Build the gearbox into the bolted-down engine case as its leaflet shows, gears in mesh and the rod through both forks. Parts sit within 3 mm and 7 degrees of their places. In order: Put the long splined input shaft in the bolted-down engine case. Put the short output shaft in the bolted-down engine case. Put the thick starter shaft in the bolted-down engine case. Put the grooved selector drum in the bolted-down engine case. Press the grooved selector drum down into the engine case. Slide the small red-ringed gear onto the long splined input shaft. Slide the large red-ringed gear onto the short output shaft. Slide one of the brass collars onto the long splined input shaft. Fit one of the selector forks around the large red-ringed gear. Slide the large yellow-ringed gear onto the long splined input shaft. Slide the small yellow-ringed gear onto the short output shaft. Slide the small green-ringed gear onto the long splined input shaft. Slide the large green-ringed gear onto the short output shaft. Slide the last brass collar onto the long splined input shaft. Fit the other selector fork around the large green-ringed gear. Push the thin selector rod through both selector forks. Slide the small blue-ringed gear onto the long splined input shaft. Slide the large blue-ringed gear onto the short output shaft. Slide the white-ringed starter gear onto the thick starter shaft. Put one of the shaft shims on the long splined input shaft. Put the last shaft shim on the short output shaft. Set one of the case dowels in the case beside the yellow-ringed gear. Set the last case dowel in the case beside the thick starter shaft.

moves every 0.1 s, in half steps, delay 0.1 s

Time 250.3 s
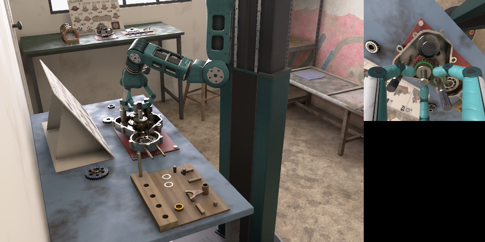C525 R452634566500600500554500416041t500471637i525514637m475514637e524591536

Rt500453513i539523513m461523513
Ri535520504m465520504
Rt500478499i521512499m479512499
Rt500490498
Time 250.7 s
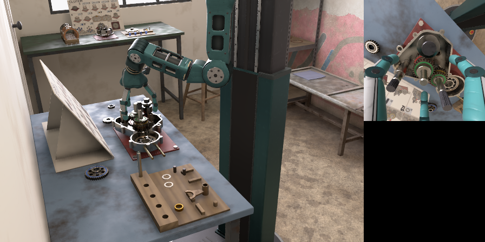C525 R452634566500600500554500416131t500426654i564537654m436537654e524591536

Ri503502499m497502499
hold
R500490498t500510500i496497500m505497500
R499476496t500514500i491495500m510494500
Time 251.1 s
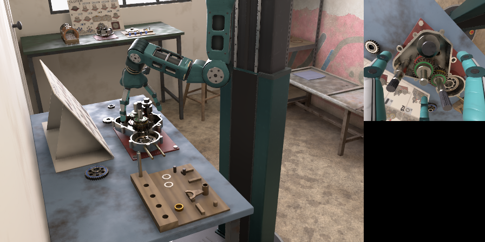C525 R452634566500600500554500416148t500416652i573542653m427542652e524591536

R505456483500498500500t500512500i490494500m510494500
R513438461500496500500t500507500i491495500m509495500
R523434437500494500500t500505500i491495500m510494500
R529444417500492500500t500504500i490494500m510494500
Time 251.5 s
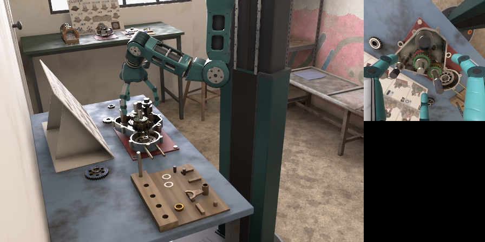C525 R453628563500600500555500416126t500430653i563536653m438536653e524591536

R534460402498490498500t500505500i491495500m510494500
R537474395498490498500t500506500i491495500m510494500
R535484396498488498500t500507500i490494500m510494500
R535492396500484498500t500508500i490494500m510494500
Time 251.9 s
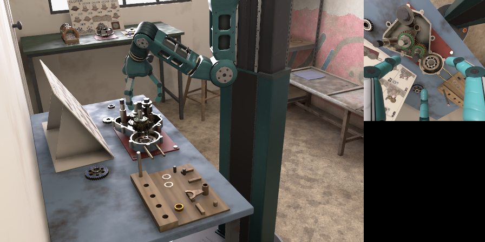C525 R460617543500600500560501420102t500437653i551529653m451528653e528591537

R534496402498478498500t500508500i490494500m510494500
R530500413498472498500t500509500i490494500m510494500
R526500422498466498500t500508500i489494500m511494500
R525502426498464498500t500510500i489494500m511494500
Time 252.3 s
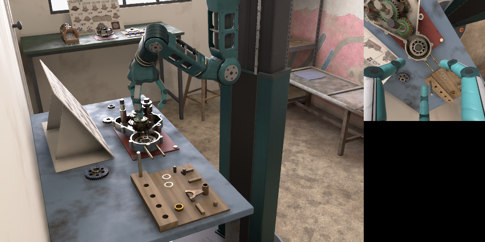C525 R466615525500600501569501428080t500446653i540523653m462522653e529591539

R522500435498464498500t500512500i489494500m511494500
R518502446498464500500t500512500i489494500m510494500
R518502446498466500500t500513500i495497500m505497500
R522502435500468498500t500513500i495497500m504498500
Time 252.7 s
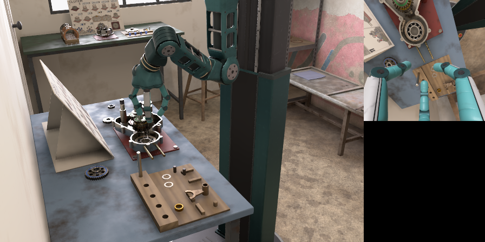C525 R471616510500600500587501450047t500461653i526515653m476514653e528591540

R527502417500472498500t500507499i498499499m502499499
R532506402498476500500t500504498i491495497m508495497
R535512396498478500500t500503500i498499500m501500500
R537516393498480498500t500503500i497498499m503498499
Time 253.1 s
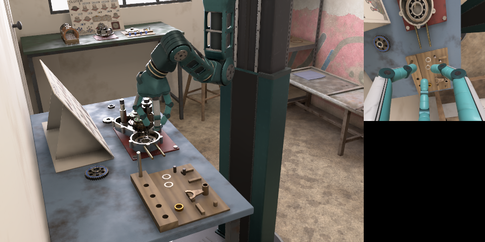C525 R477616494500600500595501469032t500473652i520512652m481511652e524591537

R537522395498486498500t500509498i491495496m509495496
R535528398498492498500t500501501i502501501m498501501
R532540400500502500500t500500501m495503502
R531552405500516500500
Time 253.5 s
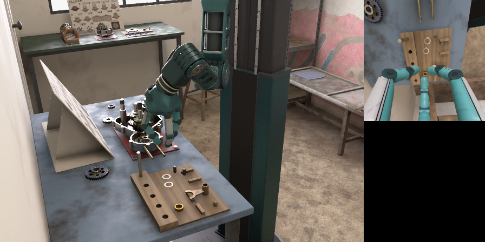C525 R484620475500600500598500479018t500479651i514508650m487508650e520590526

R527562417498526498500
R522572435498530498500
R516572454498532500500
R509562472498532500500
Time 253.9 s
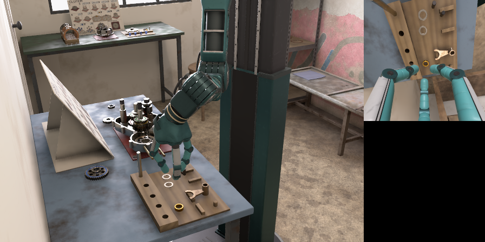C525 R490633455500600501594500465029t500477652i520511653m480512653e519587512

R504548487498532500500
R501538496498530500500
R500526498500522500500
R500516498
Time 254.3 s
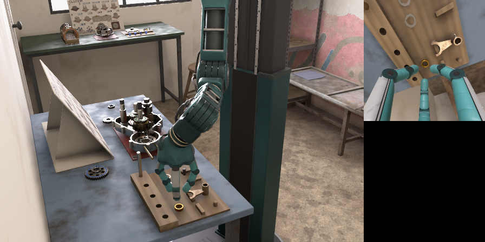C525 R492644451499600500585501447029t500477652i520511653m480512653e518585506

R500508500
hold
hold
hold
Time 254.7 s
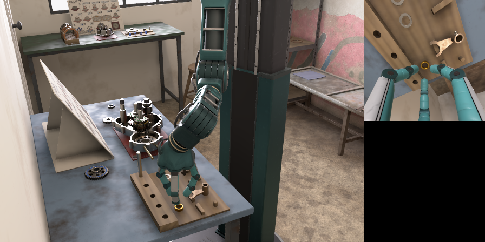C525 R492647451500600500581500441029t500477652i520511653m480512653e518585505

hold
R500512500
R502526502498502498500
R502534502
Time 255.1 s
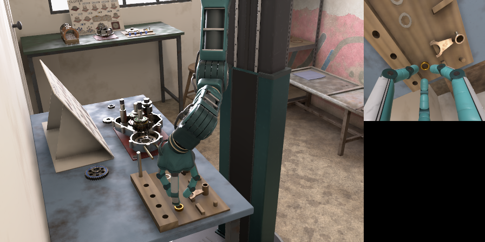C525 R492648451500600500581500441029t500477652i520511653m480512653e518585505

R500536502500500500500
R500530500
R500522500
hold
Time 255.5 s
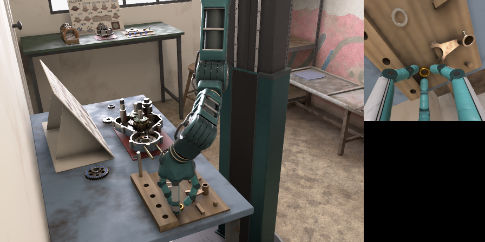C525 R492655451500600500581500441029t500477652i520511653m480512653e518585505

R500504500
hold
hold
Rt500503500i498499500m502499500
Rt500505500i496497500m504497500
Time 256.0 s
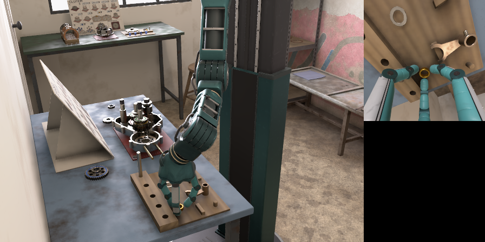C525 R492656451500600500581500441029t500477652i520511652m480512652e518584504

Rt500505500
Rt500505500i496497500m505497500
Rt500505500i495497500m505497500
Rt500502499i497498499m503498499
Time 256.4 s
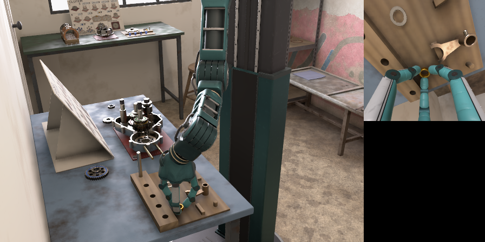C525 R492656451500600500581500441021t500482653i517510653m483510653e518584504

Rt500505497i493496496m507496496
Rt500508495i489494493m511494493
R500500502t500509496i489494494m511494494
R500484502
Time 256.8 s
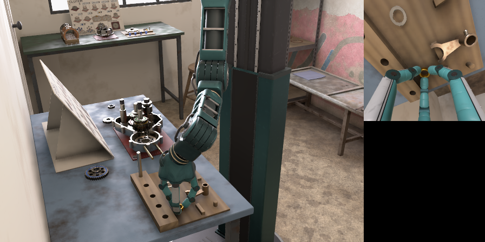C525 R492656451500600500581500441018t500483652i515509652m485509652e518585504

R499466504500498500500
R492440520500490500500
R485424541500482500500
R478424567500478500500
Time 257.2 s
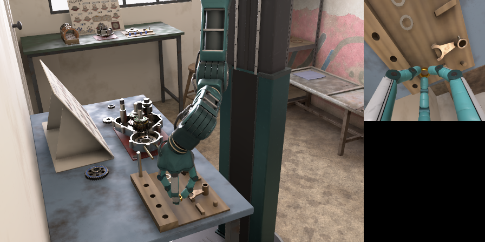C525 R491647454500600500583500445018t500483652i515509652m485509652e518586507

R472436587500478500500
R466450598500484500500
R465458602502492500500
R465466604502504500500
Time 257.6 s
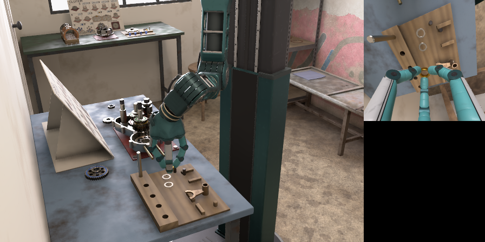C525 R485634471500600499590499456018t500483652i515509652m485509652e520590524

R465472606502512500500
R465474606502520502500
R463474607502524502500
R463476605500522502500
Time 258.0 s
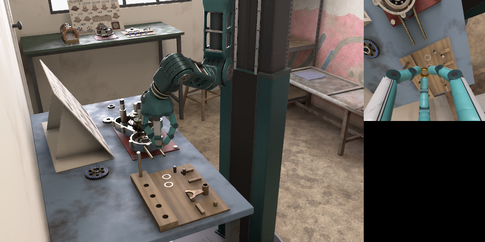C525 R479629490501600499586499449018t500483652i515509652m485509652e524591537

R463476605500514502500
R465476606502508502500
R465474606
R463474607
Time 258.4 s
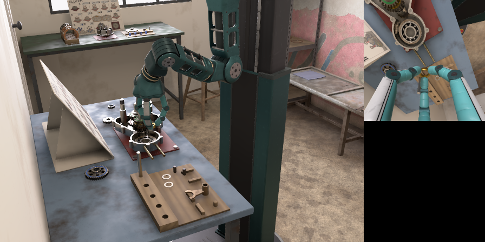C525 R471624512500600499580499440018t500483652i515509652m485509652e531590543

R463474607
R461476607
R463476605
R466480598502502500500
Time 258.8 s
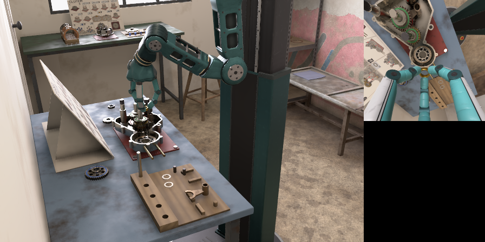C525 R463618537500600499580499440018t500483652i515509652m485509652e535590539

R469484585
R475496564
R485506539
R494510520
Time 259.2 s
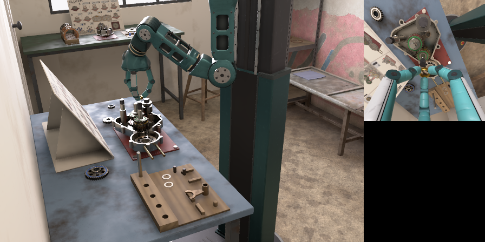C525 R457616552501600499579499439018t500483652i515509652m485509652e528591536

R497508507
hold
hold
hold
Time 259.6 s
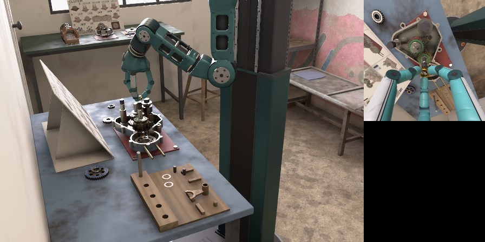C525 R457617554501600500579499439018t500483652i515509652m485509652e528591535

R500506500
R500512502
R500516502
R500518500
R500526500
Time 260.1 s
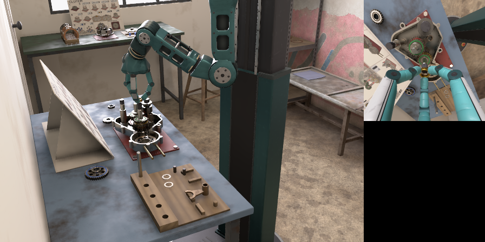C525 R457619554501600500579499439018t500483652i515509652m485509652e529591535

R500536500
R500548500
R500554500
R500548500
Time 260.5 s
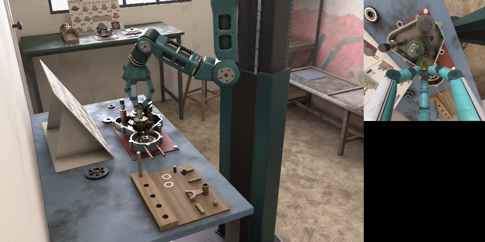C525 R457625554501600500579499439018t500483652i515509652m485509652e532590535

R500536500500500502500
R500526500
R500520500
R500510500
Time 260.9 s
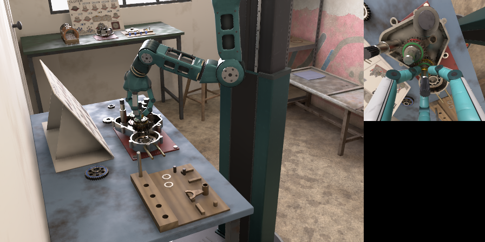C525 R457634554500600500579500439018t500483652i515509652m485509652e535590534

R500504500
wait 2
Rt500506497i493495496m508496496
Rt500502499i497498499m503498499
Rt500499500i501500500m499500500
Rt500499500m499501500
Rt500498500i501501500m498501500
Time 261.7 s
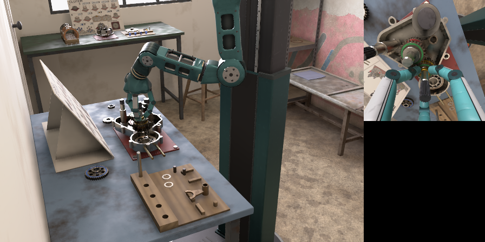C525 R457636554500600500579500439021t500482652i517510652m484510652e535590534

Rt500498500i502501500m498501500
Rt500497500i503502500m498501500
Rt500498500i502501500
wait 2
R500498500
R500486500i499500500
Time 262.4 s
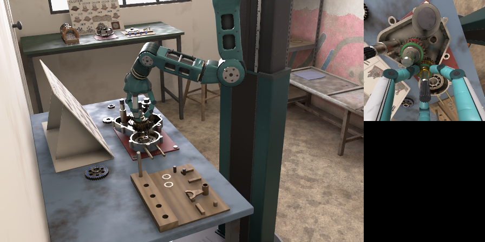C525 R457636554500600500579500439027t500479652i519511652m481511652e535590534

R500468500t500499500
R500446500i501500500
R500430500t500499500
R500430500
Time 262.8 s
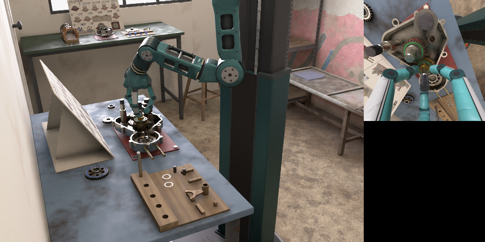C525 R457630554500600500579500439027t500478652i519511652m481511652e534590535

R500442500m499500500
R500464500
hold
R500508500
